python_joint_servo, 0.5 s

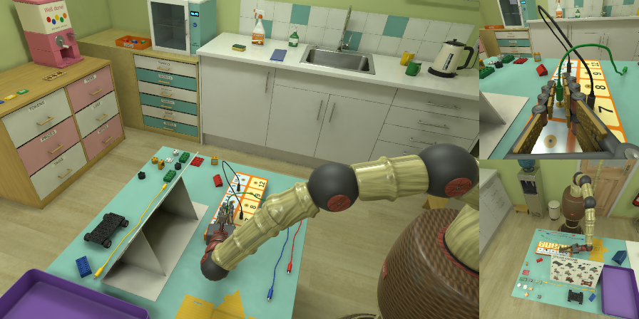R joints -20 71 24 51 -81 84 -33, 758 -27 82, 26 -95 -18, -96 -27 1, 12. Torso joints 258. Base. Camera 486 689 887, 25 -76 -60, -93 -36 6
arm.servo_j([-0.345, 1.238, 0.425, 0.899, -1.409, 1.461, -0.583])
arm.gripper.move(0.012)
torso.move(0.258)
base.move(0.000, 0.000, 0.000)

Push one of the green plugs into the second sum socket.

arm.servo_j([-0.344, 1.252, 0.423, 0.889, -1.409, 1.459, -0.582])
arm.gripper.move(0.000)
